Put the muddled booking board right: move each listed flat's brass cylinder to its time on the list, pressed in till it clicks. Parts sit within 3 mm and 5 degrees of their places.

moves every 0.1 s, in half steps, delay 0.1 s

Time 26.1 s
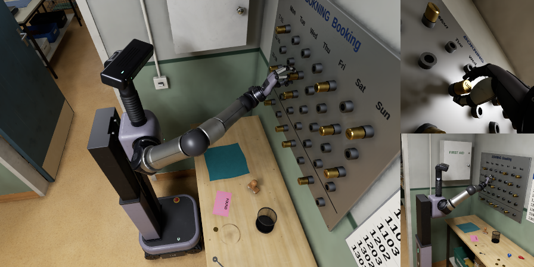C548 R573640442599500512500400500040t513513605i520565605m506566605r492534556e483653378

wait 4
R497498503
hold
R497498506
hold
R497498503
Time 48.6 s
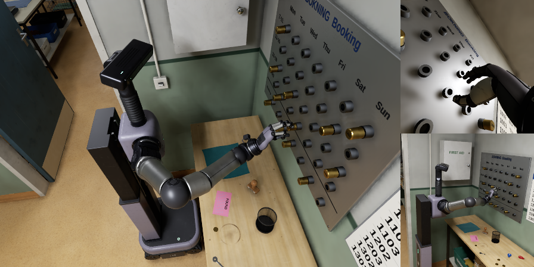C548 R564662395599501513502400499041t513512605i520566606m505566605r492534556e466668340

R510404411
R516414419499502499500
R529434440500502497500
R544454462
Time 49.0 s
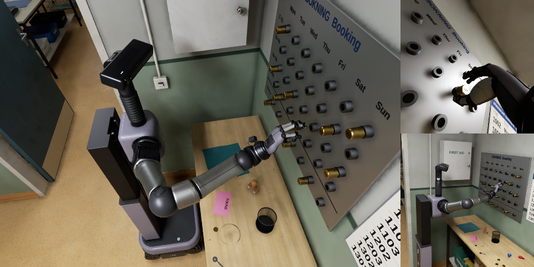C548 R567645379599501513501400500040t513513605i520566606m505565605r492534556e459668335

R558474485
R564488499499500499500
R553496508
R536498509
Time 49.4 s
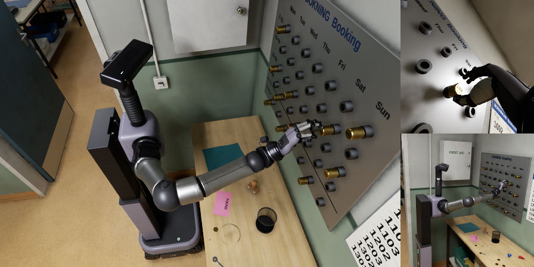C548 R576639373599500512500400500040t513513605i520566606m505565605r492534556e463665340

R519498506
hold
hold
hold
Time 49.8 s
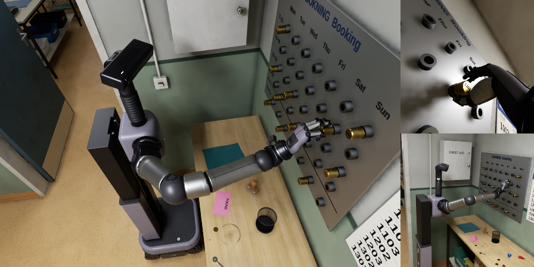C548 R581639374599500513500400500040t513513605i520566606m505565605r492534556e468664343

hold
hold
R500500503
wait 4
Rt501513500i498488500m499488500
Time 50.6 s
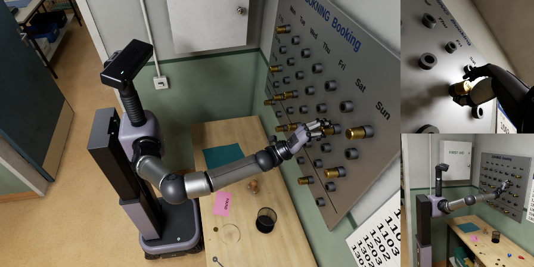C548 R581640374599500512500400500040t513513605i520566606m505565605r492534556e468664343

Rt503527498i498486499m499485497
Rt503526497i498484497m499485496
Rt503528493i499483494m500484493
Rt504536486i499483494m500484492
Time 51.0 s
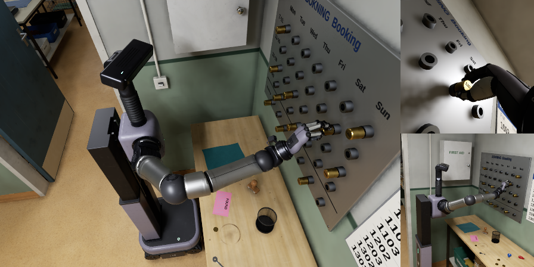C548 R581640374599500513500400500022t514523606i519557606m503557605r492534556e468664343

Rt502536486i498483494m501484492
Rt501537486m501484492
hold
hold
Ri499483494
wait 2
R492496500
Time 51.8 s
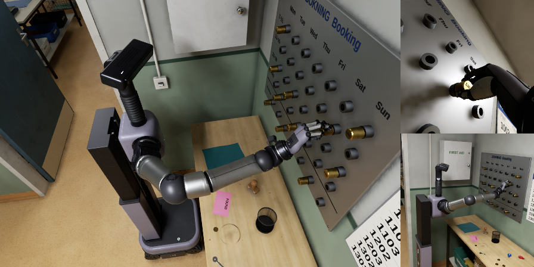C548 R581640374599500513500400500020t514523607i519555605m502555604r492534556e468664343

R483494498
R470494497
R456496497
R439494501
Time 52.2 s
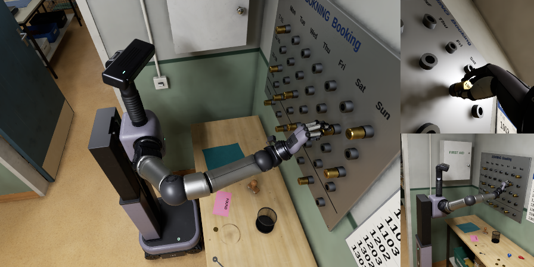C548 R580640374599501513501400500020t514524607i520555605m502556605r492534556e466664342

R428494509
R440496537500500500500
R463502572e493492502
R478504605
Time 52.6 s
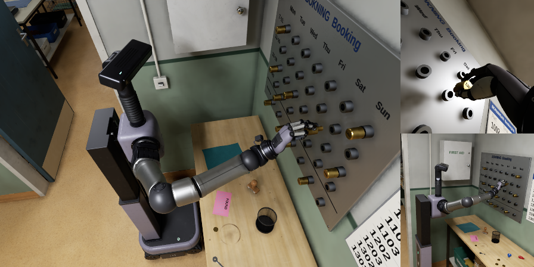C548 R569639376599500512500400500020t514524607i520555605m501556605r492534556e460666337

R482502625497500503500
R482500634
R480498635497500503500
R480498635
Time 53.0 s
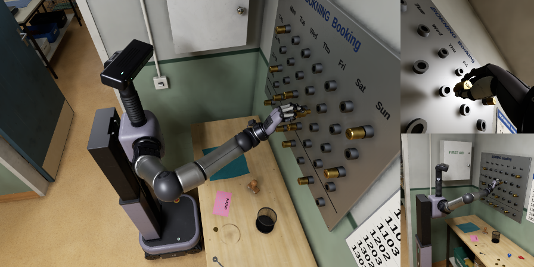C548 R566640397599501512501400501020t514524607i520555605m501556605r492534556e463660343

R482500636497498503500
R483500635e538462579
R483500635e538468582
R484500628499500501500
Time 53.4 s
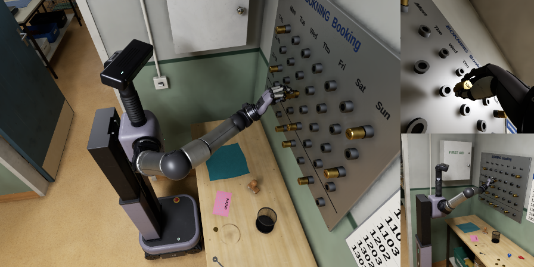C548 R563640420599503513502400502020t514524607i520555605m501556605r492534556e469651356

R488498615499500501500
R500498593
R514498570
R521500542
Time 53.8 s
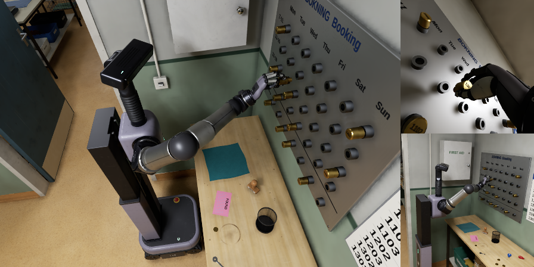C548 R563640439599504513503400502020t514524607i520555605m501556605r492534556e475647371

R522500520
hold
R506498503
hold
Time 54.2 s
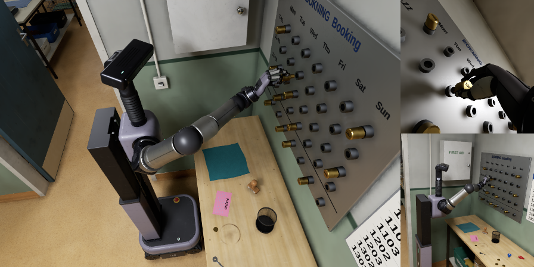C548 R566640442599504513503400502020t514524607i520555605m501556605r492534556e478648376

R499498501
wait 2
R500496500
R503496500
R507496501
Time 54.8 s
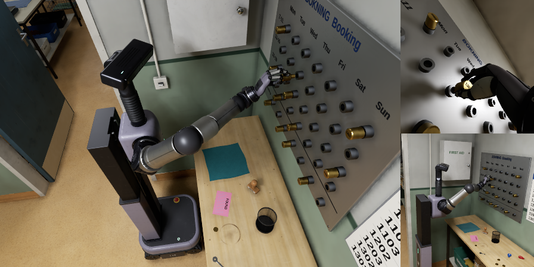C548 R566640442599503513503400502020t514524607i520555605m501556605r492534556e478648376

R510500504
R511500505
R513500504
hold
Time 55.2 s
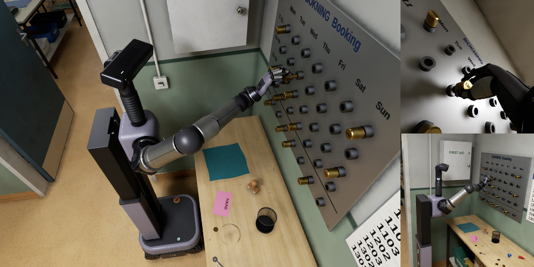C548 R569640442599504513503400502020t514524607i520555605m501556605r492534556e479648377

hold
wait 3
R506498503
R510498504
R521500504
